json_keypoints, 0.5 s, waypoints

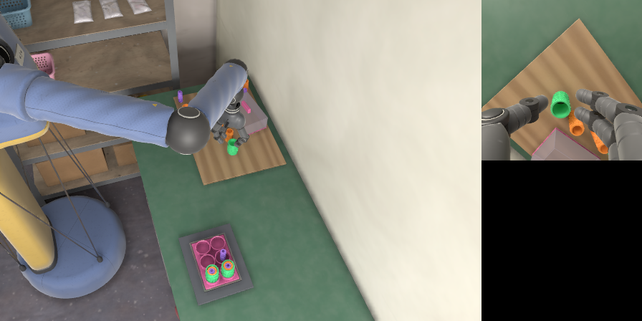R 783 -273 986, -1 0 -100, -67 74 0, 41, tips 0 -32 176, 15 31 178, -15 31 178. Camera 335 -1280 2363, 26 53 -81, 92 -38 5
{"arm": {"points": [784.4, -272.5, 1106.1, 803.7, -295.3, 985.9, 762.7, -250.3, 986.2], "thumb": [0.0, -32.3, 176.3], "index": [15.2, 30.9, 177.8], "middle": [-15.2, 31.3, 177.7]}}

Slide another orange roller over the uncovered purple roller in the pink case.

{"arm": {"points": [817.7, -193.8, 1091.7, 837.6, -216.4, 971.5, 796.4, -171.3, 971.8], "thumb": [0.0, -32.2, 176.4], "middle": [-15.2, 31.0, 177.6]}}
